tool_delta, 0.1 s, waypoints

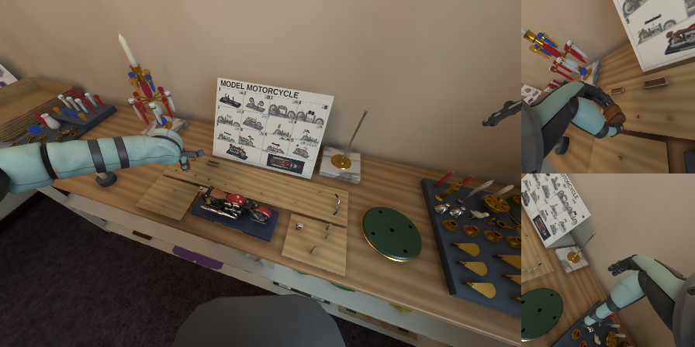R 444 215 253, 0 100 0, -3 0 100, 81, tips 13 -10 103, 18 89 104, 3 90 105. L -264 495 436, -1 100 1, 39 2 -92, 32, tips 13 -17 104, 21 -62 105, 6 -62 105. Base. Head -2 44. Camera 1364, 0 78 63, 100 0 0

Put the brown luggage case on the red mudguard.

R500501500500500500500 L512547480499500529485t501492499i500505499m500503499 B500500500 E500500
